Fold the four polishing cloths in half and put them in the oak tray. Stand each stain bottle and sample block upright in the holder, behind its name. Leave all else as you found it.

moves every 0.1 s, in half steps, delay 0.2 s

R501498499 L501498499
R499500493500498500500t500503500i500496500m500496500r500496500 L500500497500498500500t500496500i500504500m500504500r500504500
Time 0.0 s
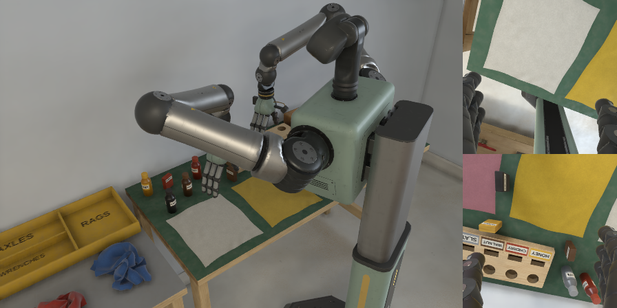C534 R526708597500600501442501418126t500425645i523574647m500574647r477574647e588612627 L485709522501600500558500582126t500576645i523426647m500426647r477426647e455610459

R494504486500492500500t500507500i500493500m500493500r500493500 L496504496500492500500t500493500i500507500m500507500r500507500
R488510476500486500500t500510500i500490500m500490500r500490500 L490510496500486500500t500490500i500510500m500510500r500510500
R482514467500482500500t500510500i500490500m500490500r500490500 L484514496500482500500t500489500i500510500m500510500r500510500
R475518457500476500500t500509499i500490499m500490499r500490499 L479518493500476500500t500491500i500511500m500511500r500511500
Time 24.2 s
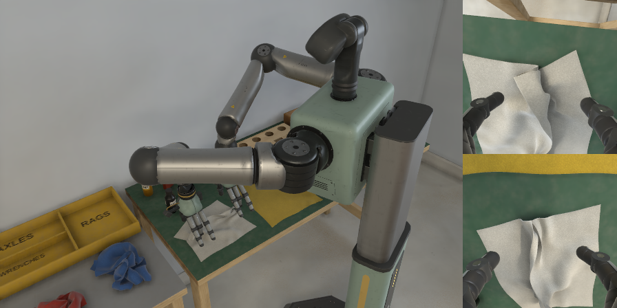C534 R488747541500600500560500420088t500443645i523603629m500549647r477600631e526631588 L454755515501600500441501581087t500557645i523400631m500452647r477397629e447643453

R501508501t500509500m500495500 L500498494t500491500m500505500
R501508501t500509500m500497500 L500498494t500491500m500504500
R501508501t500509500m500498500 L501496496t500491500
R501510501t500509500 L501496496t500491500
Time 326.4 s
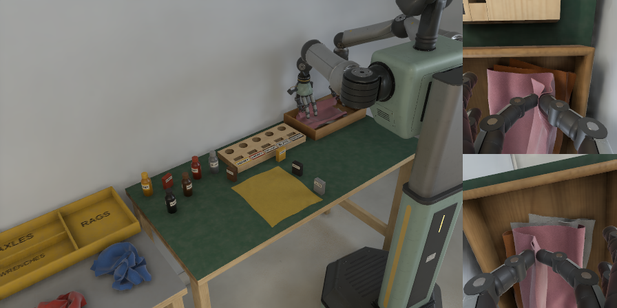C534 R623743731499600500550500413000t500486644i523578645m500503645r477578645e677643687 L577745706499600501449499586000t500509646i523423645m500492648r477422645e573646634

R507432496500494500500 L513432482499496499500
R514426480496496496500 L516428473494496497500
R517426475493496496500 L516428470493496496500
R519426470492496494500 L517428469493498493500
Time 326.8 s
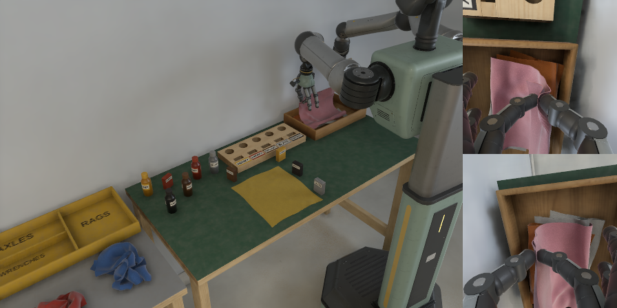C534 R622730736496600506555507417000t500486644i523578645m500503645r477578645e681635687 L578733706496600505445493583000t500509646i523423645m500492648r477422645e567637631

R519430468 L517432466494498494500e496450487
R517428463496500496500e514452492 L517432461e495438480
R519432456e517444486 L517434455e487444479
R517432455e524444485 L519434454e488446473
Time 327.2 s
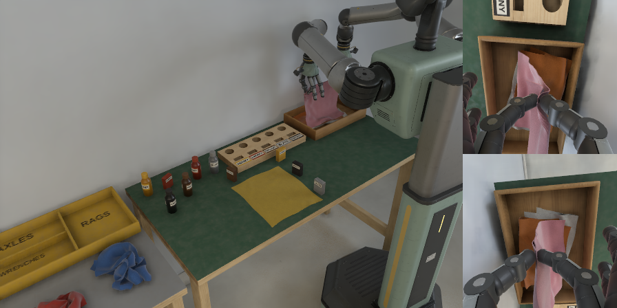C534 R626714730498600502557502418000t500486644i523578645m500503645r477578645e686625686 L582717700500600501443499582000t500509646i523423645m500492648r477422645e564625628

R519434454e527450485 L517438452499500499500e492446472
R516436453e523450480 L515440452e492450472
R508446451e517458483 L505452448e483452466
R496462442e510470487 L495468441e474462462
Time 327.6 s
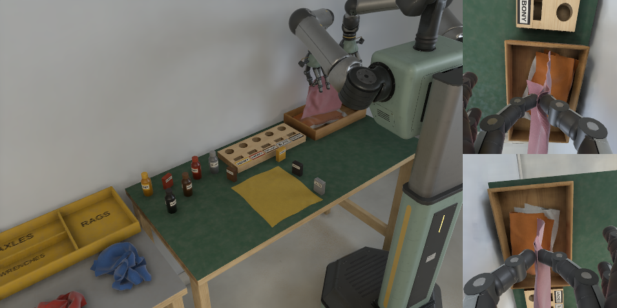C534 R630699721500600501557501418000t500486644i523578645m500503645r477578645e693612683 L586703690500600500443499582000t500509646i523423645m500492648r477422645e560612621

R484478435e499472484 L481484435e459478459
R472492429499498501500e489478486 L472496429e448490456
R467498423 L468502425
R465500422 L467502426
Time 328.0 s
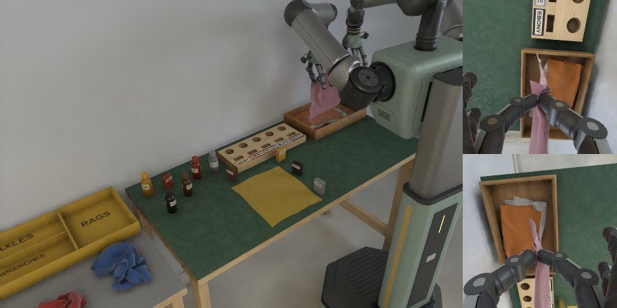C534 R630691709500600501557501418000t500486644i523578645m500503645r477578645e697603679 L585696678500600500443500582000t500509646i523423645m500492648r477422645e554603612

R467500423 L468500425
R468500425 L470500426
R471504428 L474506430
R472510432 L477514436
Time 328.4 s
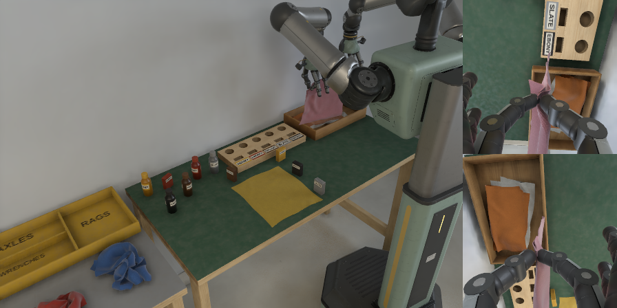C534 R622691693500600501558501418000t500486644i523578645m500503645r477578645e694602678 L578696662500600500442500582000t500509646i523423645m500492648r477422645e541602600

R479522447 L481524449
R486532463 L488532465e482514484
R493536476497500500500 L493536479e489514497
R497534483 L497534486
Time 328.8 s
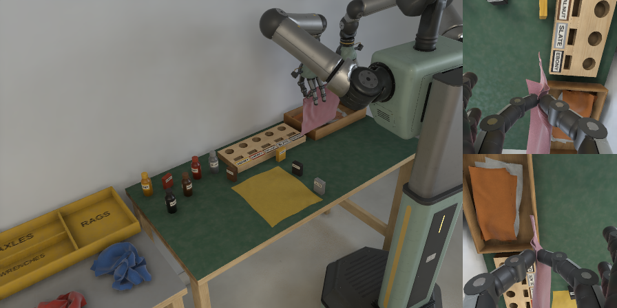C534 R616694680500600501558501418000t500486644i523578645m500503645r477578645e688603678 L572699649500600500443500582000t500509646i523423645m500492648r477422645e532604590

R500526489 L500526489
R502518490 L502516490
R501506493 L503506494
L503502497
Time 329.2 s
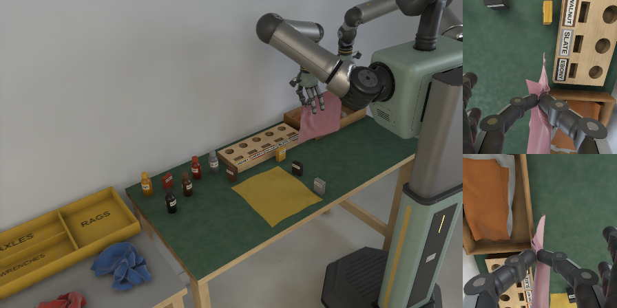C534 R615702676500600500558500418000t500486644i523578645m500503645r477578645e685606679 L570707646500600500443500582000t500509646i523423645m500492648r477422645e530607589

hold
hold
hold
hold
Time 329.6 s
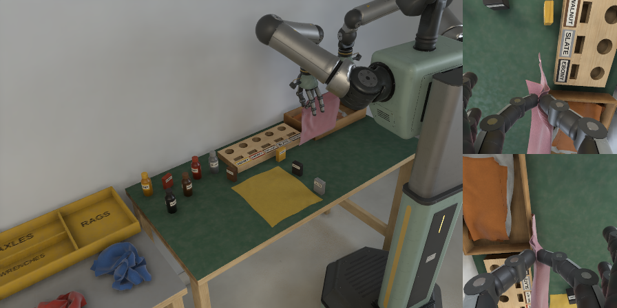C534 R615702675500600500558500418000t500486644i523578645m500503645r477578645e685607680 L570708645500600500443500582000t500509646i523423645m500492648r477422645e530608589

L503498500
R504500499 L503498503
hold
R503498500
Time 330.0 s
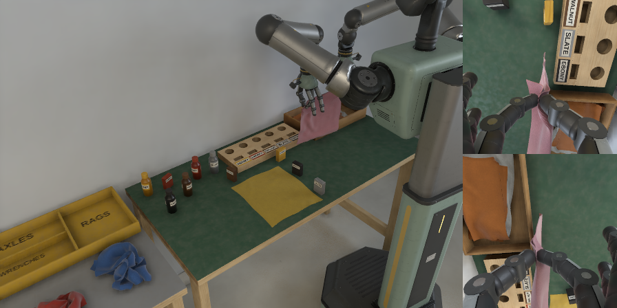C534 R615703675500600500558500418000t500486644i523578645m500503645r477578645e685607680 L570708645500600500443500582000t500509646i523423645m500492648r477422645e530608590

hold
hold
hold
hold
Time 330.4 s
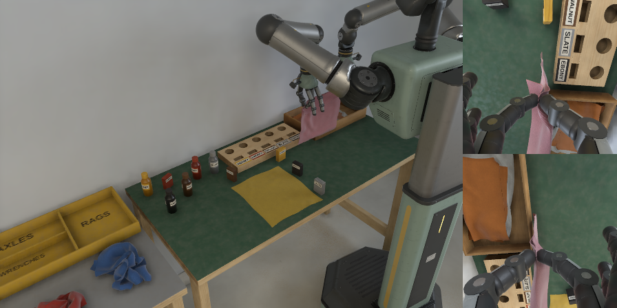C534 R615703676500600500558500418000t500486644i523578645m500503645r477578645e685607680 L571708646500600500443500582000t500509646i523423645m500492648r477422645e530608590

hold
hold
hold
hold
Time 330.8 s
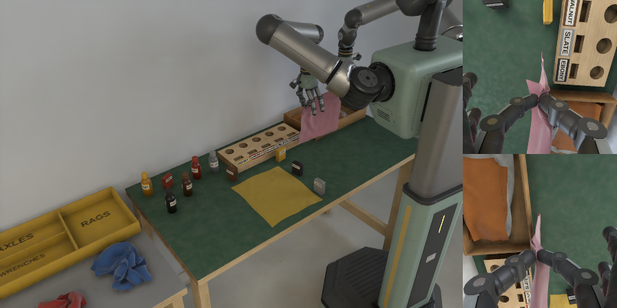C534 R615703675500600500558500418000t500486644i523578645m500503645r477578645e685607680 L571708646500600500443500582000t500509646i523423645m500492648r477422645e530608590

hold
hold
hold
hold
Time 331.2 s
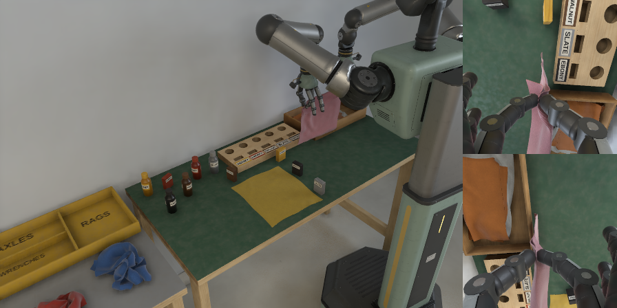C534 R615703676500600500558500418000t500486644i523578645m500503645r477578645e685607680 L571708646500600500443500582000t500509646i523423645m500492648r477422645e530608590

hold
R504506496 L504504496
R506514494e497502500 L506512494
R507524490 L507522490500498500500
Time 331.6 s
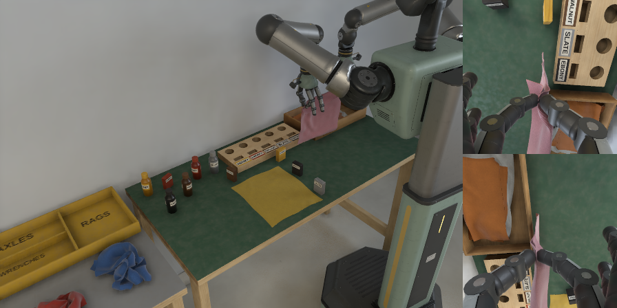C534 R615703675500600500558500418000t500486644i523578645m500503645r477578645e685607680 L571708646500600500443500582000t500509646i523423645m500492648r477422645e530608590

R511530486 L510528487
R517538475 L516534479
R523540466 L522536471
R529540461 L526536463
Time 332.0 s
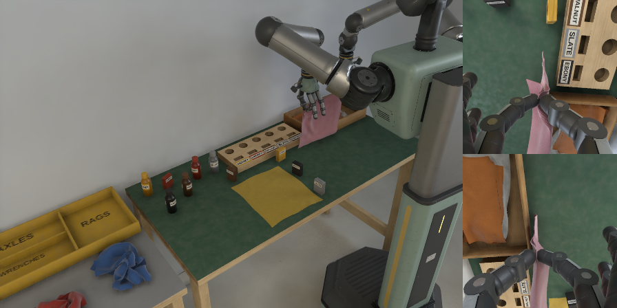C534 R616708674500600500558500418000t500486644i523578645m500503645r477578645e685609680 L572713644500600500442500581000t500509646i523423645m500492648r477422645e529611591

R530540459 L527536462e498516510
R530542459497502500500 L527538462499500499500
R529542461494502497500 L529538464497500497500
R529542461494500497500 L527538465496500496500
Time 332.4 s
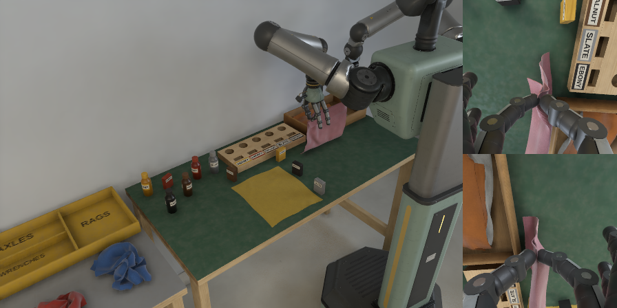C534 R622717666500600500558500418000t500486644i523578645m500503645r477578645e686614683 L577721637500600500442500581000t500509646i523423645m500492648r477422645e529615593

R529542461497500497500 L526538463496500496500
R529542461497500497500 L527538462497500497500
R527542459494500497500e487526504 L527538462496500499500
R527544459494500497500 L527540462494500497500
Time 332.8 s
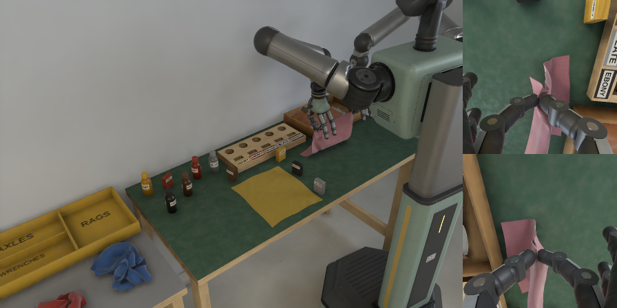C534 R628727658502600497557497418000t500486644i523578645m500503645r477578645e686620685 L582730629502600497442504581000t500509646i523423645m500492648r477422645e528620596

R529544461496500499500 L527538465496500496500
R529542461496500499500 L527538465497500497500
R529540461497500497500 L526538463497500497500e507528518
R530542459497500497500 L526538461497500497500
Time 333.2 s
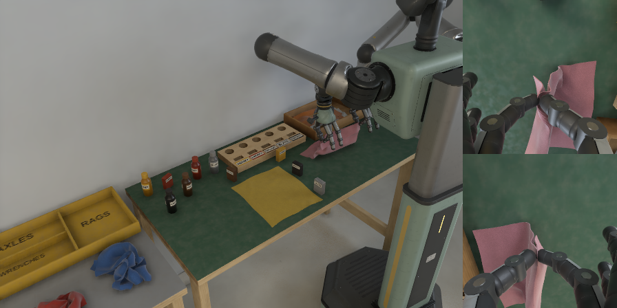C534 R633737649504600494557493418000t500486644i523578645m500503645r477578645e684627686 L588739621504600494442508581000t500509646i523423645m500492648r477422645e528627600

R529540458 L527536462
R529536458 L526534463e507550516
R527532462 L526530466e500558508
R524528468 L523526469e500548506
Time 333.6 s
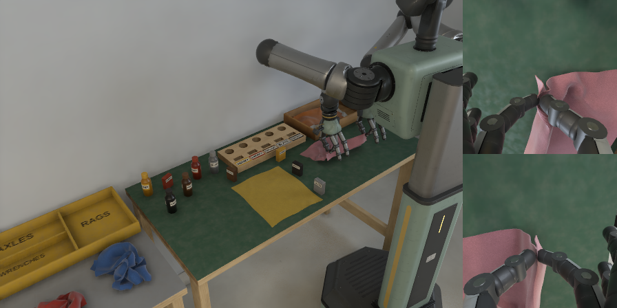C534 R639746641506600492557490418000t500486644i523578645m500503645r477578645e681635687 L594748613506599492442510581000t500509646i523423645m500492648r477422645e530634604

R519522473 L517520475
R514516480 L513514482
R510510487 L510508490
L506504494
